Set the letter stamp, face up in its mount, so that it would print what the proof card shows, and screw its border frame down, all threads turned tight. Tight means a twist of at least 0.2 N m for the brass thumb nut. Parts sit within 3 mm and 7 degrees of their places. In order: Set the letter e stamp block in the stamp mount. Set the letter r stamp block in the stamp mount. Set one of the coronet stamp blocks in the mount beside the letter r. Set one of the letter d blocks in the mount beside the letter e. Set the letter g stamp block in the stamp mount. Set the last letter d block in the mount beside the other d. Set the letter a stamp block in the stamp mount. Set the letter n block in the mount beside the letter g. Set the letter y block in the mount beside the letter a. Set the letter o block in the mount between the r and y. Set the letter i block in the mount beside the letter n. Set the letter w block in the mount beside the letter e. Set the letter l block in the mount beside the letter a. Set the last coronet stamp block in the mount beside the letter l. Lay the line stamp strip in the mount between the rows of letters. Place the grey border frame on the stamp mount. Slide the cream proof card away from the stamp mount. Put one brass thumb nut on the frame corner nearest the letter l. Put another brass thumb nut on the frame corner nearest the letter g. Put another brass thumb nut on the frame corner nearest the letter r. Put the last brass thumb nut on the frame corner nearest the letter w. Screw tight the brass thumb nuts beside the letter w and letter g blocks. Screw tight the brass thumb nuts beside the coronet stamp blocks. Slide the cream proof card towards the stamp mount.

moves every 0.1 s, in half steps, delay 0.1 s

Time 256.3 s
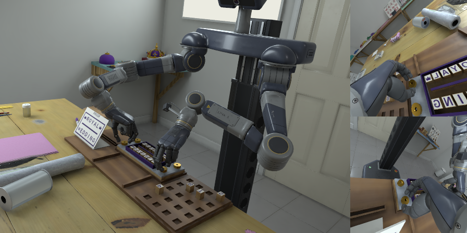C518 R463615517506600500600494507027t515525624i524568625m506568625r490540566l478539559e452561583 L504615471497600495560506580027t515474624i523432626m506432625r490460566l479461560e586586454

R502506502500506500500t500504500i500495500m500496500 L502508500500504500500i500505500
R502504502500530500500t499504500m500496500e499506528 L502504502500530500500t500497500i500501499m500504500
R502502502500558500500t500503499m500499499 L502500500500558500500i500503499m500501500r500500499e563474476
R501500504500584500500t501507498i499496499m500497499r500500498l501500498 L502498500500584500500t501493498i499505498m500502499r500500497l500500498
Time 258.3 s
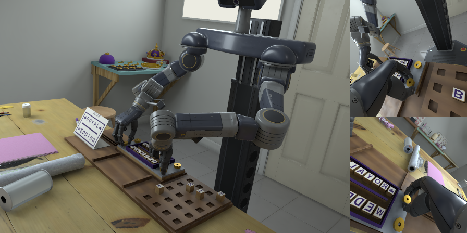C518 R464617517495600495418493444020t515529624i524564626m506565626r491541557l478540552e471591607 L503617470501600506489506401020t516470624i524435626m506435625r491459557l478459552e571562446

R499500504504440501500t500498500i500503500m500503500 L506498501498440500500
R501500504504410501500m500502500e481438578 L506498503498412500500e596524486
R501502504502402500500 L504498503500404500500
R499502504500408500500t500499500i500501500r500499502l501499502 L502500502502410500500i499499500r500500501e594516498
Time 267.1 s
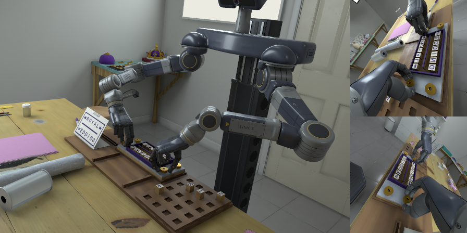C518 R463617517504600496568494427025t514527624i524567625m506567625r491540558l479540552e456567609 L504617471495600500600505503024t516472623i524433625m506433625r491460557l478460552e607575448

R500502498500402502500i500501500m500501500e476476394 L500500502500402500500
R502500498500402500500t501503501i500496501m500496501r499500508l500499507 L500500500498400500500t499498501i499505500m500499500r500500509l501501507
R502500498502414500500 L500498500498412500500
R502500500502452502500t501504500i500495500 L502500502498450500500t499501501m500499501
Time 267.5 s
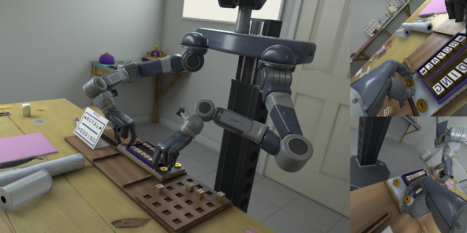C518 R463617517507600499599493487023t515527624i524566626m506566625r490540563l479539557e452562587 L504617471495600497575506566023t515472624i524435625m506433625r491460561l479461556e592588456

R502500502502512502500t500502499i500498499m500499499e498496510 L504502501498510498500t500498499i500500499m500501500
R501500504502562502500t500506498i499497498m500498498r500500499l500500499 L504502499499560496500t501493498i500501499m500504499r499500498l500499499e559468474
R501500504500592502500t501511497i499495498m500496497r500500497l501500497 L504500499498592498500i500502499l501500497
R501500504498600500500m500495498e520528609 L504500499500602500500t500493498i499504499m500503499r500500497e578428461
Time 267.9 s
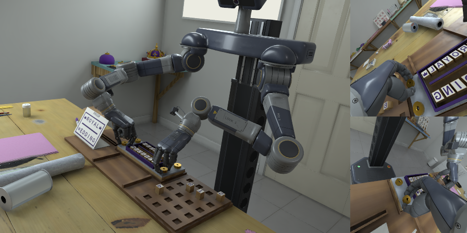C518 R463617517505600499595495470020t514529624i524564625m506565625r490540565l479539559e453564598 L504617471495600497585506553021t516471624i524436625m506434625r490460565l479461558e601583452

R502500502498592500500r500500497l501501497 L504500499502592500500t499493498i499505499m500503499r500500497l501500497
R502500502500582500500r500500497l501500497 L503500496502582500500r500500497
R502500502500578500500t502507498i499496499e521502565 L503500496502578500500t499493499i499506499m500505499r500500497l500500498
R502500502500576502500t502506498i499497499r500500497l500500498 L501498496500576500500r500500497l500500498
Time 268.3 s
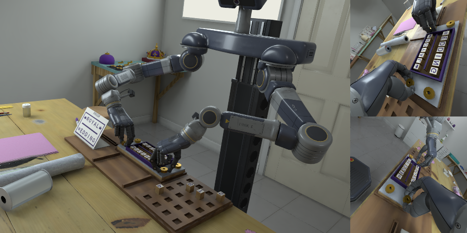C518 R463617517504600496556494417019t514530624i524564625m507565625r490540561l479540555e458567616 L504617471495600501599505488019t516469623i524436625m506434624r490460561l479461555e608568445

R502500502500576502500t502507498i499496499l500500498 L501498496500576500500i499506498l500500498
R504500503500576500500t502509498i499495499m499494498r500501497l500500498e523520532 L499498496502576502500r500499497l500499498
R504500503500576500500l500501498 L498500498502578502500
R502500502500576500500r500501498e526548502 L498500498502578500500
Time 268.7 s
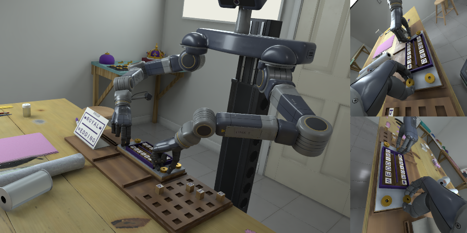C518 R463617517500600494495494400019t515531624i524564625m506565625r490541558l479540552e463570624 L504617471496600504573506432019t516469624i524436625m506435625r490459557l479460552e600567443

R502500500500580500500t501508498m500493498 L498498498500582500500t498493498r500499499l500499499
R502500500500592502500 L500500500500592500500
R502498500500600502500t501506499i499496499m500495499r500501499l500501499 L498500500500600500500t498495498i499505499m500503499e387474507
R502498500500592502500t500502499i500499499m500498499r500501500l500501500 L498500500500592498500t500498500i500502500m500501500
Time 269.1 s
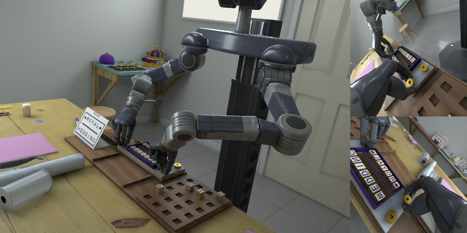C518 R464617517497600495442494419019t515530624i524564625m506565625r490541557l479541552e469585615 L504617470498600506524506403019t516469624i524436625m506436625r490459557l478459551e580564444

R502498500502574500500t500499500i500501500m500501500r500500501l500500501e506540418 L498498502500574498500t501501500i500499500m500499500r500501500l500501501
R502498502502542500500t500499500i500503500m500503500r500499501l500499501 L500498502500544500500t500502501i500498500m500498500
Rt500498500i500503500m500503500 Lt500503500i500497500m500497500
hold
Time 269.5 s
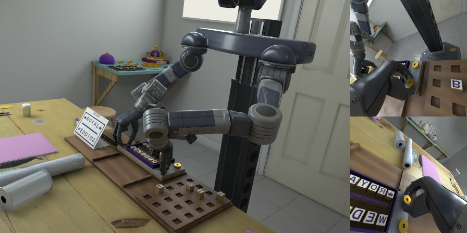C518 R464617517495600496413494451023t515528624i524566625m506567626r491541558l478541552e470591605 L503617470501600506480506402022t517470624i524434625m506433625r491459557l478460552e569561446

R502500502502500500500t500499500 Lt499502500i500499500m500499500
Rt500499500i500501500r500500503l500500502 Lm500501500
R502500500500496500500t500499500r500499504 L502498502500496500500t499501500
R502500500500472500500l501499505 L502498500500472500500
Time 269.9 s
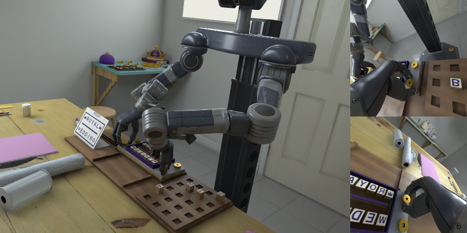C518 R464617517495600497413494451026t515527624i524568625m506568626r491540559l478540553e470591605 L503617470501600506481506402025t517472624i524432625m506432625r491460557l478460552e569561446

R502500500502442500500t500499500l500500503e490468559 L504500501500442500500t499502500r500500502l501500501e561518486
R502500502502418500500t500499500r500500502l500500503 L506500501500418500500m500499500l501500502
R501500504500402500500l500500502 L504500503500404502500e608522488
R499500504498404500500t500498501r500500502l501499502 L502500502500406502500r500500502l500500502
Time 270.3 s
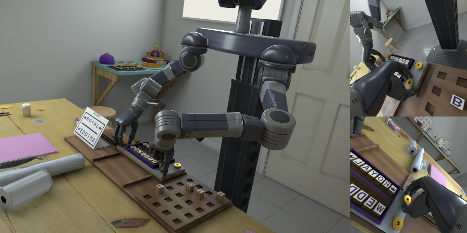C518 R464617517496600496445495416026t515527624i524568625m506568626r491540562l478540557e467580620 L504617470499600505528506404026t516474624i524432625m506433625r491460559l479460553e587565443

R495500503498416498500t499498501r500500502 L500502502500416500500
R496500501498422498500t499498501 L500502502500422500500e570506504
R496500501498424500500 L502502500500422500500
R496500499498424500500t498498500r499501501 L504502503500424500500
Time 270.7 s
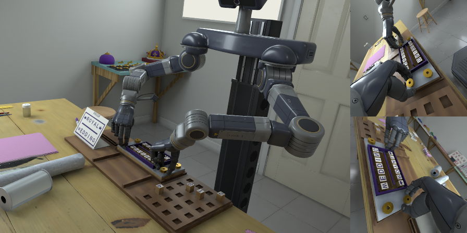C518 R463617517500600495513495401027t516526625i524568625m506569626r491540565l479539559e461566623 L504617470496600503584505446027t516474624i524432625m506432625r491460560l478460555e603567444

R498500500498424498500 L503498505500426500500r500500501l500500501e533512510
R502498498498424498500t500500499 L501498504500426500500e520532516
R502498498498424500500 L502498502500424500500
R502498498500422500500t501501500l500500501 L502498502498422500500t501499500
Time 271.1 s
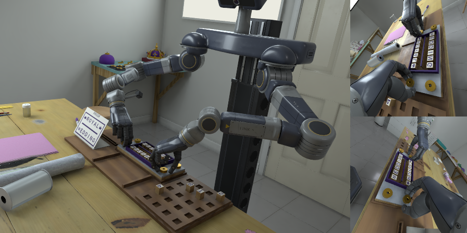C518 R463617517504600495558494419028t515525624i524568625m506567625r490540565l479539559e457566612 L504617471495600501599505491028t514475624i524432625m506432625r491460561l478460556e608572447

R502500500502412500500 L499498504498412500500
R500502500502400500500t500500501m501500500r500500501e477476388 L497498506500400502500r500500503l501501502
R500502498500402500500t500505500i500495500m501496500 L497498508500402502500t506498500m501505500r499500505l501501504
R500502498500416502500 L498498510500416500500
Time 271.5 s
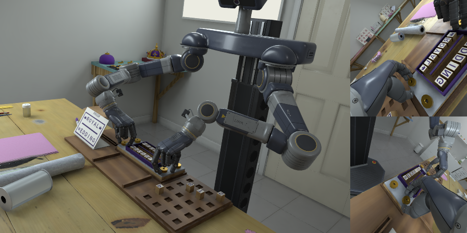C518 R463617516507600498598493482026t515526625i524567625m507565625r490540566l479539560e452563591 L504617470494600497578506562028t511476624i524432625m506433625r490460564l479461558e596586454

R502500502502464502500t500501499i500495500e498484455 L501500506498460498500t504499500m500505500
R502500502502522502500t499503499i499500500m499500500 L502502502498520498500t501496499i500502499m500500499
R503500505502568502500t500507498i499499499m499499499r500500498l500500498 L504502499498570498500t501491498i499504499m500501498r500500498l500499498e568464473
R503500505500596502500t501512498i499497499m499497499r500500497l501500497e513526604 L506502499500596498500t501488497i499506499m500503498r500500497l501500497
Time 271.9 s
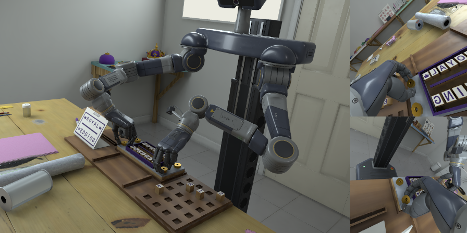C518 R463617516506600499599494484021t515527624i524564625m506563625r490540566l479539560e453563593 L504617471495600496577506564024t515473624i524433625m506436625r490460566l479461560e597585453

R503500505500600500500i500496499m500497499 L504500499500600500500l501500497
R504500503500590500500t503511498i500496499m500497499r500500497l501501497e523518589 L502500498502590500500r500500497l501500497
R504500501500580500500t504511497i499495499m500495498r500500497 L502500498502580500500t499494499i500505499m500504499r500500497
R504500503498576500500l501500498e521500565 L502498498502576500500l500500498
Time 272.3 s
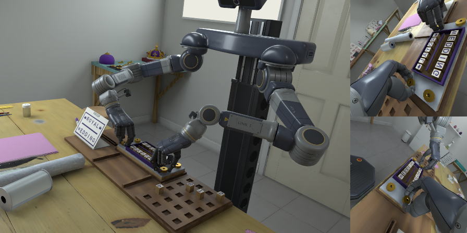C518 R463617517504600496565495424019t514529624i524564625m506563625r490540563l479540556e457567613 L504617471495600500600505500019t516469623i523434625m506436624r490460562l479461556e608570446

R506500503498576500500t504511497r500500497l500500498 L503498496502576500500r500499497l500500498
R506500503500576500500e519498544 L502500498500576500500l500500498
R506500501502574500500r500501497l500500498e522522528 L502498498500576500500i499506498m500505498r500499497l500499498
R508500501500576502500 L502498498502578500500r500499497l500499498
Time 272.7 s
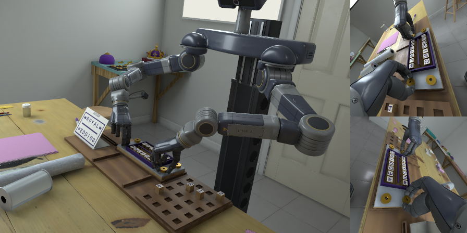C518 R463617517501600494514494401018t515530624i523564625m506563625r490540559l479540554e462568623 L504617470495600502584505447019t516469623i524434625m506436625r490459559l479461554e602565443

R508500501500576502500r500501498l500501498 L502498498502578500500
R508500501500582500500 L502498500502584500500r500499498l500499499
R506500499500594500500 L502500500500596498500r500499499l500499499e394484504
R506498499500598502500t502506499i500496499m500496499r500501499 L502500500500600498500t499496499i499504499m500502499
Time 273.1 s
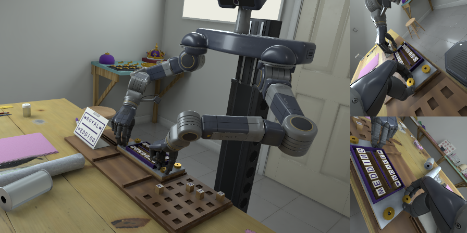C518 R463617517498600494455494411018t515531624i523565626m506564625r490541557l478541552e467581619 L504617470497600505538506408019t516469623i524434625m506436624r490458556l478459552e585565443

R504498499502588502500t500501500i500499500m500499500r500500501 L502498500500588498500t500499500i500501500m500501500r500500501l500501500e396470515
R504498499502560502500t500499500i500501500m500501500r500500501l500499501 L502498500500558500500t500501500i500499500m500499500l500501501
R504498501502502502500t500498500i499503500m500502500 L502498500500500500500t501502500i500498500m500498500
R502500502502448502500t501497500i500503500m500503500 L504498501500448500500i500498500
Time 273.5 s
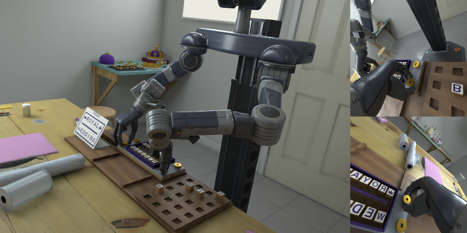C518 R464617517496600496417494445021t514529624i524565626m506565625r490541558l478540552e469589608 L503617470501600506487506401021t516470624i524433625m506434625r490458557l478460552e573562445

R502500502502416502500e484442579 L506500501498416500500t500501500e594522486
R502500502502402500500i500501500 L504498501498402500500i500501500
R499500504500408500500 L502500502500408502500i500501500e598516497
R495500503498418500500 L500502502502418502500m500502499
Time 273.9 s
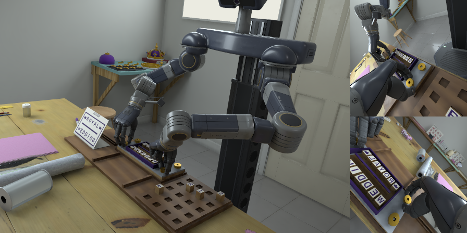C518 R464617517498600496465495406026t515527624i523568626m506568626r490541558l478540553e464574623 L504617470498600505548505412024t516471624i524432625m507432625r490458557l478460552e594566443

R496500501500424500500m500499499 L502500502502424500500
R496500501500426500500e480470484 L502500500500424500500e555488501
R496500499500424500500t499499500 L504500503498424500500m500501500e542488501
R498498498498422498500e487518455 L503500505500424500500e533534518
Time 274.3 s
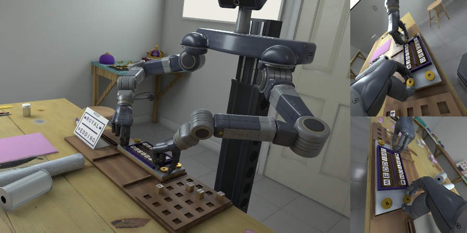C518 R463617517501600495521495402026t515526624i523568626m506567625r490541558l478540553e460565621 L504617470495600502588505453023t516471624i524432625m507433624r490458557l478460552e606565444

R500498498498420498500 L503500505500422500500e519570534
R502500500500420500500 L501498504500420500500
R500498500500418500500m500501501r500500502l501500502 L499498504500418500500t503497499
R500500500500406500500 L499498506500408500500
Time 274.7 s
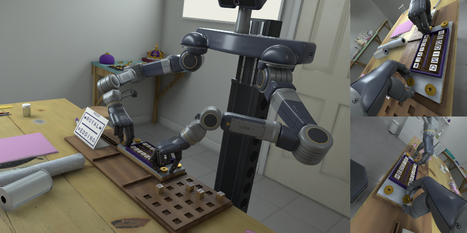C518 R463617517504600496572494431026t515526624i523568626m506566624r490541558l478540553e456567607 L505617470495600499599505510027t511474624i524432625m507434624r490458557l478460552e607579450

R500502498500398500500t500503500i500496500m500499501r500499508l501499507e477472384 L499498508500396500500t506499500i499500500m500502501r500502509l501501508
R502502498502406500500t500504500i500494500m500496501 L497498508500404502500t507500501m500503501
R502500500502428502500t500504500 L500500502498426500500t500503501m500504501
R502500500502482502500t500502499i500499499m500500499r500500501l500500501 L504502501498480498500t500498500i500502500m500500499r500500502l500500501
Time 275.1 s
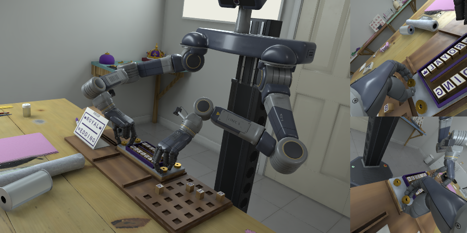C518 R463617517507600499600493499021t515527625i523564626m506564626r490540566l479539560e453562586 L504617471495600496566506574025t516474624i523432625m507436626r490460566l479461560e591591458

R502500502502538502500t500507498i500498498m500499498r500500498l500501498e499508538 L504502501498538498500t500491498i500505499m499502498r500500498l500500498e533484483
R503500505500578502500t501511497i499496498m500497498r500500497l501500497 L504500501498578498500t501487497i500507499m499504498r500500497l501500497
R503500505500600500500m500497499r500500497l501500497e516526608 L504500499500600498500i500505499r500500497e582440461
R504500503500598500500t503510498i499496499m500497499r500500497l501500497 L504500499500600498500t500491498r500500497l501499497
